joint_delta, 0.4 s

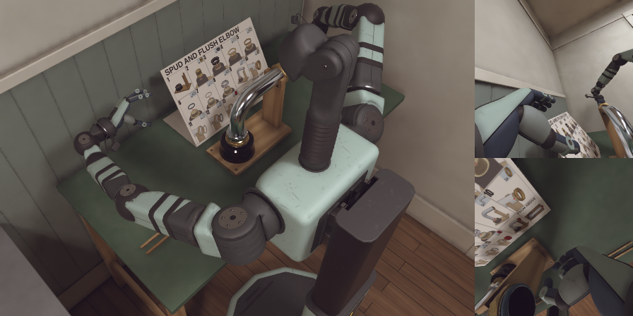R joints 136 48 -15 71 -8 -71 55, 455 -443 991, 0 93 -38, -1 -38 -93, 9, tips 15 24 91, 15 54 91, 6 37 62, -8 33 55. L joints 72 21 91 35 -34 -77 -42, 600 54 1066, -32 -86 -39, -42 50 -76, 76, tips 13 5 104, 18 -84 106, 3 -83 105, -10 -83 102. Torso joints 754. Base. Camera -239 533 2013, 43 -44 -79, -72 -70 0

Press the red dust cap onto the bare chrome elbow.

R555460373665375638379501t500500500i500500500m500500500r500500500 L500501500501500500500501t500500500i500501499m500500500r500501500 B500500500
